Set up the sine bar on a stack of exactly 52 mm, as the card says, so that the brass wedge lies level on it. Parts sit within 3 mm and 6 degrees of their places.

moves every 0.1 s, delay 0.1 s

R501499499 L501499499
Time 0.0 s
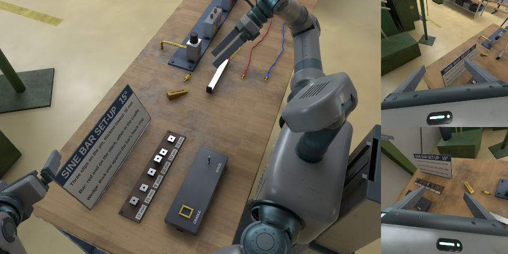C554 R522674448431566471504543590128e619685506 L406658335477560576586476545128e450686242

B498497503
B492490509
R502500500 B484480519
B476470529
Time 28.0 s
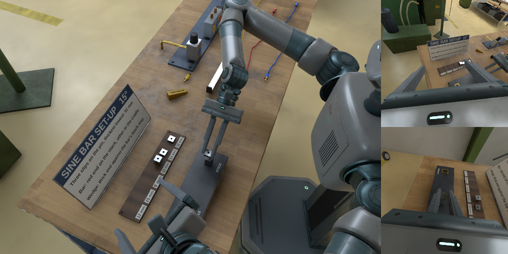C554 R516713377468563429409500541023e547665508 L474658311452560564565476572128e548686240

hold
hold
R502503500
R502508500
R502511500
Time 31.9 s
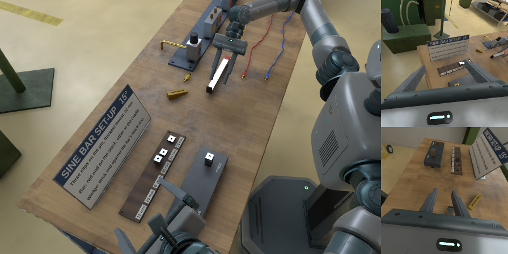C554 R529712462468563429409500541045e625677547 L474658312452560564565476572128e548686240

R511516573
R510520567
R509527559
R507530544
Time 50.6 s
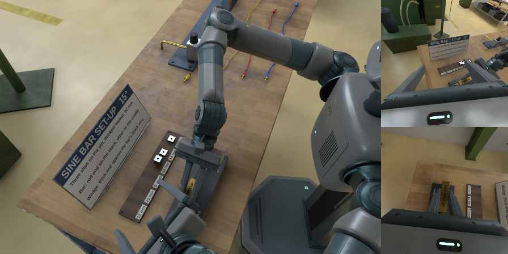C554 R499712337475581446409500541024e527649458 L474658311452560564565476572128e548686240

hold
R502500501500500500500
hold
R501498501
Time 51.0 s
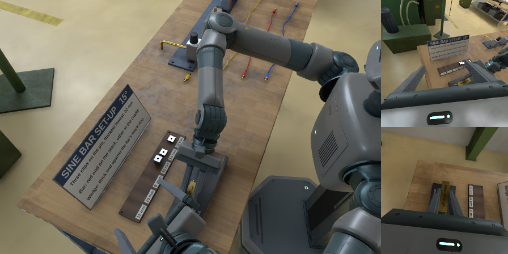C554 R499714337475581446409500541024e527650457 L474658311452560564565476572128e548686241

hold
R501500501
R501505500
R501510499
R500514498500499500500
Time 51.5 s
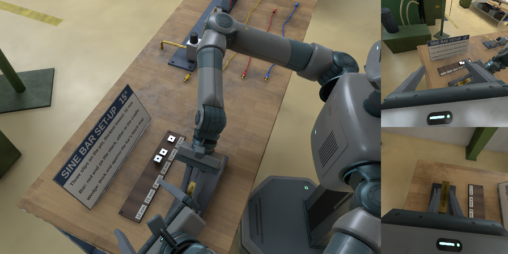C554 R499715337476581446409500541024e527651457 L474658311452560564565476572128e548686240

R500512498
R500509498
R500504499500500500500
hold
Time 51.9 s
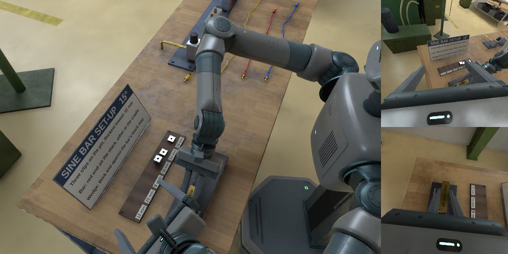C554 R498719336476581446409500540024e526654456 L474658311452560564565476572128e548686240

R501499500
hold
hold
R501500500500500500518
hold
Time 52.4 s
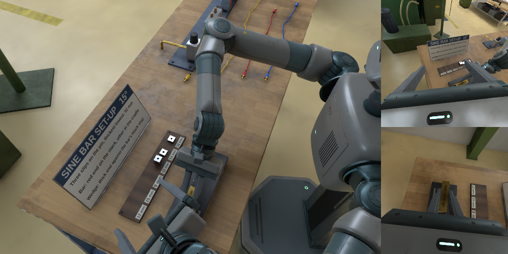C554 R498720335476581447409500541024e525654455 L474658311452560564565476572128e548686241

hold
hold
R501496502
R501490502
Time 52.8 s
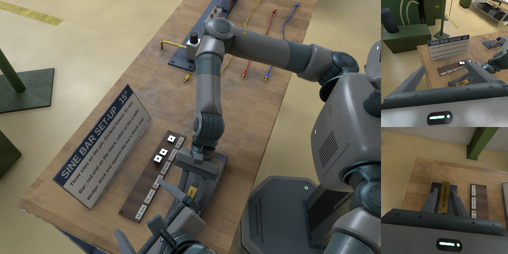C554 R498720335476581447409500541042e525654455 L474658311452560564565476572128e548686240

R502479502
R502466503
R503453504e507475503
R503442505e509470503
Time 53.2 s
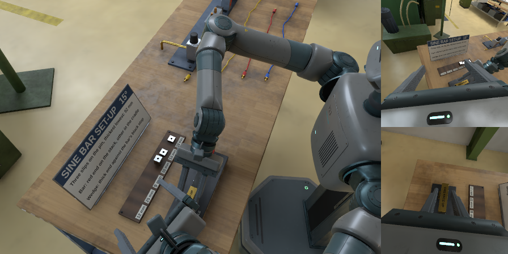C554 R498714335476581447409500541042e526652455 L474658311452560564565476572128e548686240

R503439512499502501500e512468510
R503442526499504501500e515470523
R503453543498507502500e518475539
R503466558498510502500e521481553
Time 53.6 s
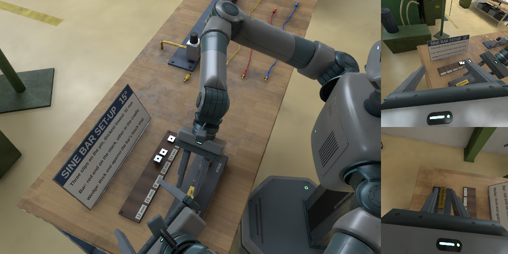C554 R499696340474581447410499543042e530642458 L474658311452560564565476572128e548686240

R503477567497512503500e524488561
R504484571497512503500e527493564
R504487573497513503500e530496565
R504488573497513503500e532499564
